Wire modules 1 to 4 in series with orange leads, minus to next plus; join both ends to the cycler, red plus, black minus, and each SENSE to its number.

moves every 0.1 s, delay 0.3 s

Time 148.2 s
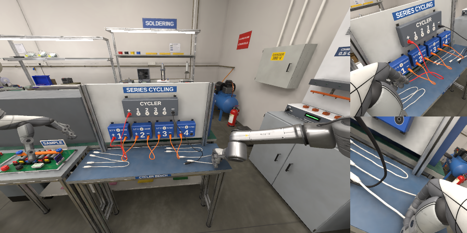C526 R563644377486599501499499600000t519545622i520556622m507547576r489543567e626543307 L393569332533594490474499404104t509510633i525388635m506387635r489387631e351526226

Rt501509496m500500497r500501497
Rt501509497m500500497r500501497
Rt501509497m500500497r500501498
Rt501509497i500492496m500501497
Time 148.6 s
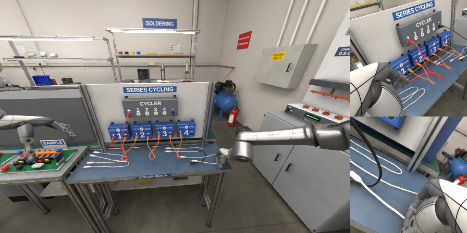C526 R567643377486599500498499600000t519545622i521556623m507547572r489544563e628542305 L393569332533594490474499404104t509510633i525388635m506387635r489387631e351526226

Rt501509496r500502499
Rt501510496i501491495
Rt501510496
Rt501510496
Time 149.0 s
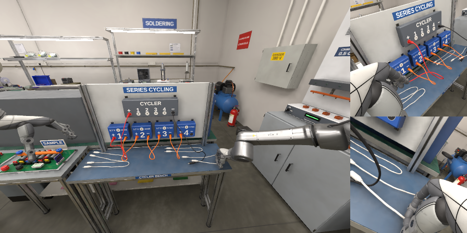C526 R567643377486599500499499600000t519545622i520556623m507548568r489546561e628542305 L393569332533594490474499404104t509510633i525388635m506387635r489387631e351526226

Rt501510496i501490495
Rt501511495
Rt501511495i501489494
Rt501512495
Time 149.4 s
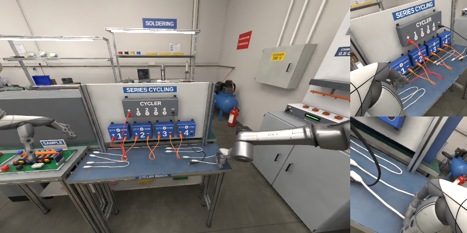C526 R567643377486599500499499600000t519545622i521556623m507548568r489547560e628542305 L393569332533594490474499404104t509510633i525388635m506387635r489387631e351526226

Rt501512495
Rt501512495
Rt501513495
Rt501513494i496489493
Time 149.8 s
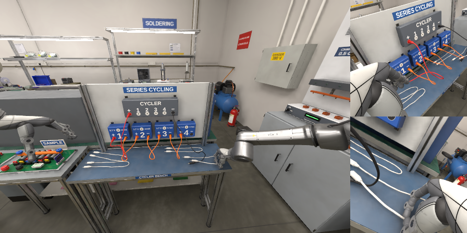C526 R567643377486599500499499600000t519545622i526555623m507548568r489547560e628542305 L393569332533594490474499404104t509510633i525388635m506387635r489387631e351526226

Rt501513494
Rt501514494
Rt501514494
Rt501514494i496488493
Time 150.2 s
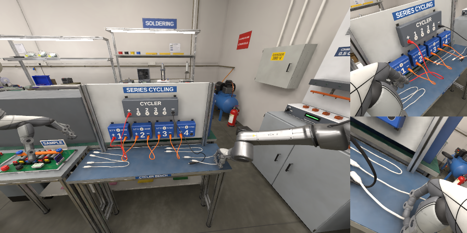C526 R567643377486599500499499600000t519546622i526555623m507548568r489547560e628542305 L393569332533594490474499404104t509510633i525388635m506387635r489387631e351526226

R501493497500501502500t501514494e500495499
R501483494500502504500t501514494i497488493
R502472491500502506500t501511495i498490494
R503466490500503507500t501509496i499491495
R508464492500504507500t501511495i500490494
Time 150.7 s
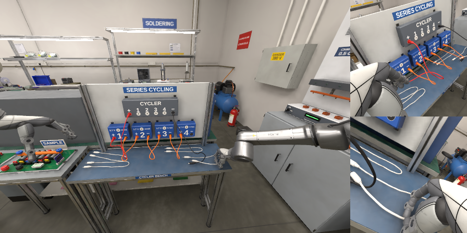C526 R567643377485599500499500600000t519546622i524555623m507548568r489547560e628541305 L393569332533594490474499404104t509510633i525388635m506387635r489387631e351526226

R512464496500504508500t501513494i499488493
R514468498499504508500t502515493i500486492
R513473498499503506500t502518491i500484490
R509482498500502504500t502518491i502483489
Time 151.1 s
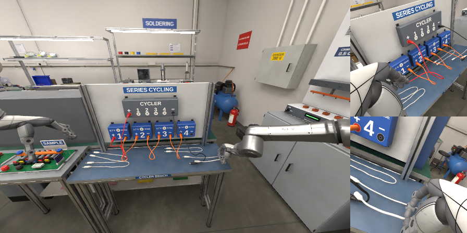C526 R569629373476597502504499600000t519545622i523556623m507548568r489547560e634535296 L393569332533594490474499404104t509510633i525388635m506387635r489387631e351526226

Rt502513494i502488493
Rt501510496i501491496r500500499
Rt501510496i502492496
Rt501510496
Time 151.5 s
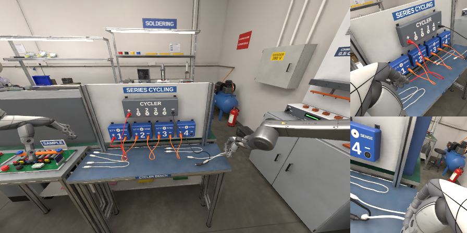C526 R573617373468595502509500600000t519545622i520555623m507548568r489547560e639531288 L393569332533594490474499404104t509510633i525388635m506387635r489387631e351526227

R500499499t501511495
Rt501511495r500500501
Rt501511495i500491495
Rt501511496
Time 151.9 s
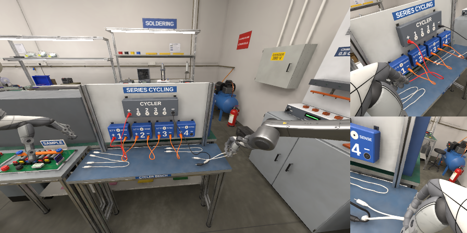C526 R573617373467594502509501600000t519545623i521555623m507548568r489547559e639531287 L393569332533594490474499404104t509510633i525388635m506387635r489387631e351526226

Rt501511495
Rt501511495
Rt501511495
Rt501511495
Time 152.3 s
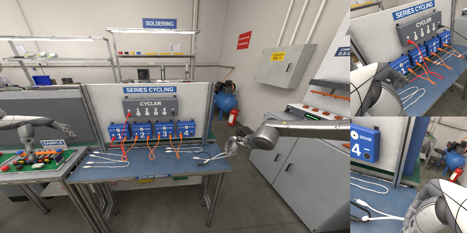C526 R573617373467594502509501600000t519545623i520555623m507548568r489547560e639531287 L393569332533594490474499404104t509510633i525388635m506387635r489387631e351526226

Rt501511495
R500498499t501511495
R500492499500501500500t501511496
R499486499500502500500t501511496
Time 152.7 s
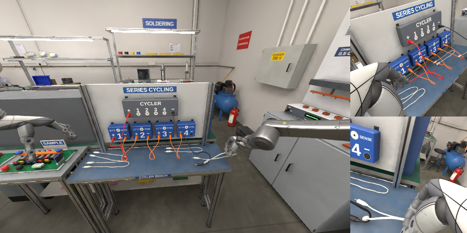C526 R573617373467594502509501600000t519544622i520555623m507548568r489547560e639531287 L393569332533594490474499404104t509510633i525388635m506387635r489387631e351526226

R501481499500503500500t501511496e499491497
R504479500501504500500t501511495
R508482502501503500500t501511495
R511488503500502500500t501511495
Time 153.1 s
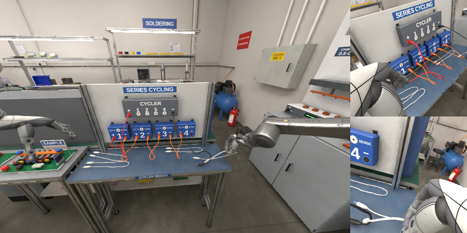C526 R573613373467594503511501599000t519544623i520555623m507548568r489547560e639530287 L393569332533594490474499404104t509510633i525388635m506387635r489387631e351526226

R508493503500502500500t501511496
Rt501511496
Rt501511496
Rt501511495
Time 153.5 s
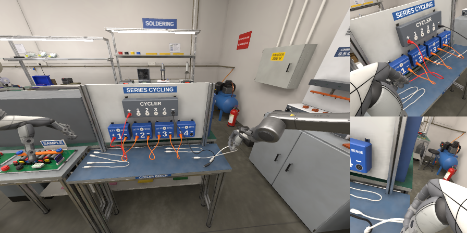C526 R577607374468594505515500599000t519544622i520555623m507548568r489547560e640527284 L393569332533594490474499404104t509510633i525388635m506387635r489387631e351526227

Rt501511495
Rt501511495
Rt501511496
R499498495500500499500t501511496
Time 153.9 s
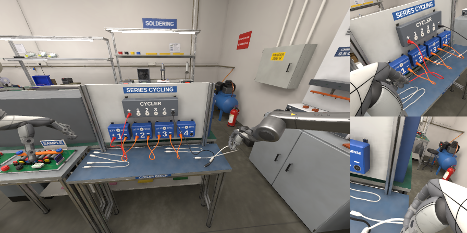C526 R577607375468594506516500599000t519544622i520555623m507548568r489547560e640527283 L393569332533594490474499404104t509510633i525388635m506387635r489387631e351526226

R496496489499501498500t501511496
R492494483499502497500t501511495
R489493478499502496500t501511495
R490490476499502495500t501511495
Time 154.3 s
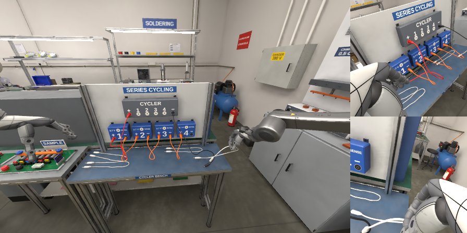C526 R577606373469595505516500599000t519544622i520555623m507548568r489547560e640527283 L393569332533594490474499404104t509510633i525388635m506387635r489387631e351526226

R493486476499503495500t501514495i502490494
R496485478499503496500t502516494i503488493
R497487481499502496500t502518492i503486491
R498491487498501497500t502520491i503484490
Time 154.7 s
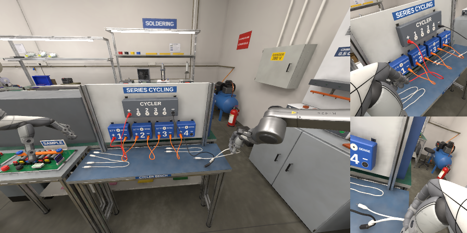C526 R573602363476597505521500598000t519544622i520555623m507548568r489547560e640524280 L393569332533594490474499404104t509510633i525388635m506387635r489387631e351526227

R500495494t503521489i504482488
Rt502516493i503486492
Rt501511496i501491495r500500499
Rt501511495
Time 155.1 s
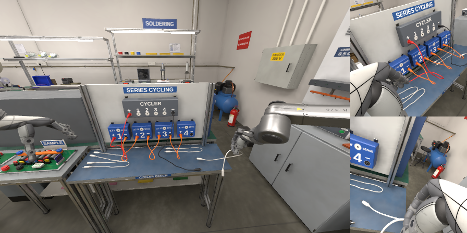C526 R572598358480598505523500597000t519545622i520555623m507548568r489547560e641522278 L393569332533594490474499404104t509510633i525388635m506387635r489387631e351526227

Rt501511495
Rt501511495
Rt501511495r500500501
Rt501511495
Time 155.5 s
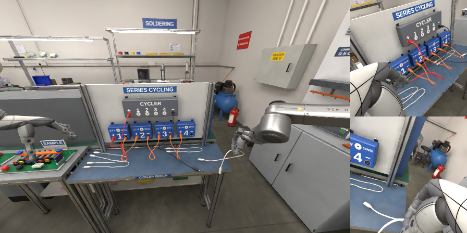C526 R572598358480598504523501597000t519544623i520555623m507548568r489547559e641522277 L393569332533594490474499404104t509510633i525388635m506387635r489387631e351526227

Rt501511495
Rt501511496
Rt501512496
Rt501511496
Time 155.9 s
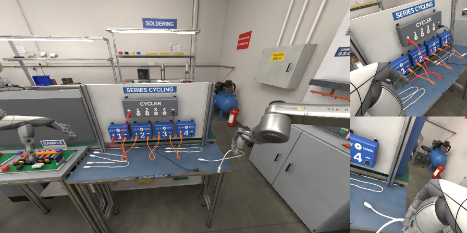C526 R572598358480598504523501597000t519544622i520555623m507548568r489547560e641522277 L393569332533594490474499404104t509510633i525388635m506387635r489387631e351526227

Rt501511495
Rt501511495
Rt501511495
Rt501511496
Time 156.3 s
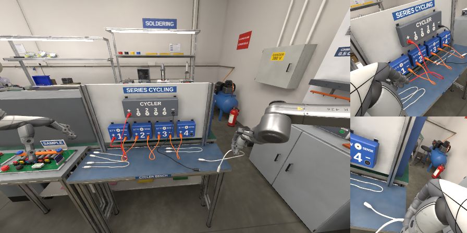C526 R572598358480598504523501597000t519544623i520555623m507548568r489547560e641522278 L393569332533594490474499404104t509510633i525388635m506387635r489387631e351526227

Rt501511496
Rt501511496
Rt501511495
Rt501511495
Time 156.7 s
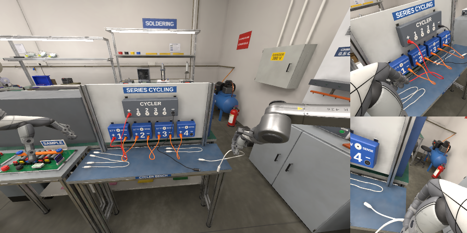C526 R572598358480598504523501597000t519544623i520555623m507548568r489547560e641522278 L393569332533594490474499404104t509510633i525388635m506387635r489387631e351526227

Rt501511495
Rt501511496
Rt501511496
Rt501511496
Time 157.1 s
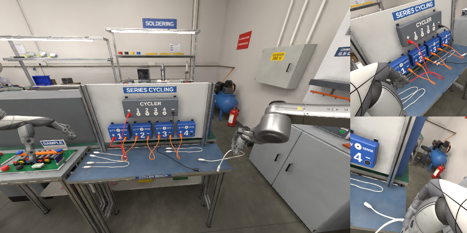C526 R572598358480598504523501597000t519544622i520555623m507548568r489547560e641522278 L393569332533594490474499404104t509510633i525388635m506387635r489387631e351526227

Rt501511495
Rt501511495
Rt501511495
R499499500t501511496
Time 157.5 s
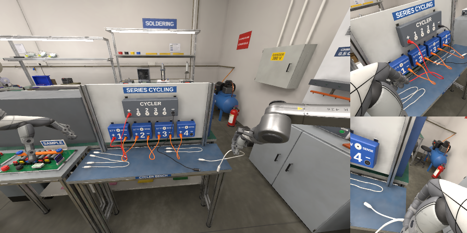C526 R572598358480598504523501597000t519544622i520555623m507548568r489547560e641522278 L393569332533594490474499404104t509510633i525388635m506387635r489387631e351526227

R491500504501500501500t501512496
R481501509501501501500t501511496e487495522
R472501514501501502500t501511495
R467501517501502502500t501511495
R466502518501502502500t501511495
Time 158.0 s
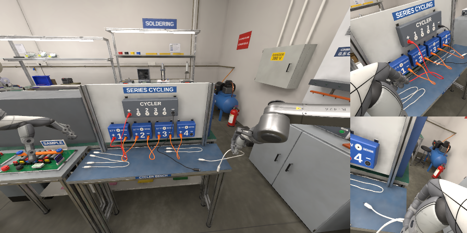C526 R570598359479598505523500597000t519544623i520555623m507548568r489547560e640522279 L393569332533594491474499404104t509510633i525388635m506387635r489387631e351526227

R466502518501501502500t501511496
R466503518501501503500t501511496
R467505518501502503500t501511496e472502531
R471513518502502503500t501513495i502491495e473504529
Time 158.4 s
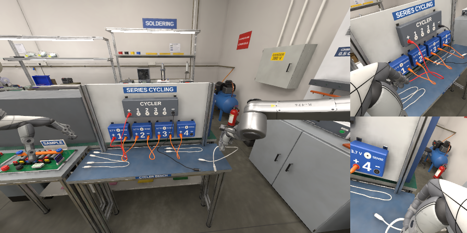C526 R557599366477597506525500597000t519544622i520555623m507548568r489547560e631521293 L393569332533594490474499404104t509510633i525388635m506387635r489387631e351526227

R477522518t502515494i503489493e477512527
R489530514501501502500t502517493i503487492e485519521
R501536509501502503500t502518491i503485490e495522513
R510537504502502503500t502520490i504483489e500523508
